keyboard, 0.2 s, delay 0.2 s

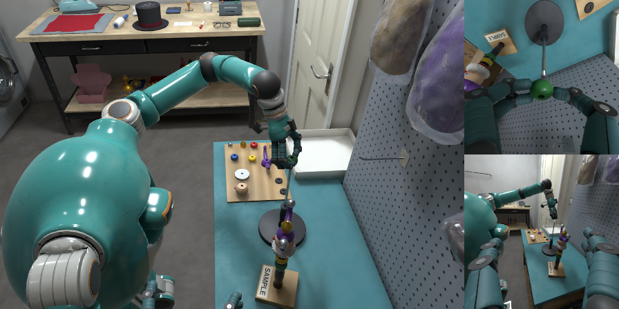R -72 523 254, 26 7 96, 96 -13 -25, 126, tips 0 -75 146, 12 74 147, -12 74 147. L 162 618 682, 35 91 -23, 53 1 85, 27, tips 0 23 129, 12 -21 131, -12 -19 130. Base. Camera 934, -1 65 76, 100 1 0

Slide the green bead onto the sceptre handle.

L> f4 w1 x14
